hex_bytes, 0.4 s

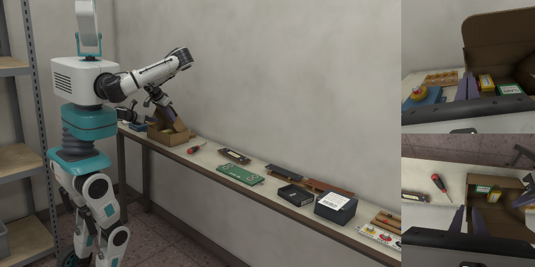R -135 551 1745, 42 81 41, -67 -3 74, 24. L -248 616 1898, 65 33 69, 73 -3 -68, 2. Base. Camera 1518, 1 34 94, 100 -4 0

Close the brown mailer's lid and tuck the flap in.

7FA9084CD858A99485BFA800800800800800800FFF800800800
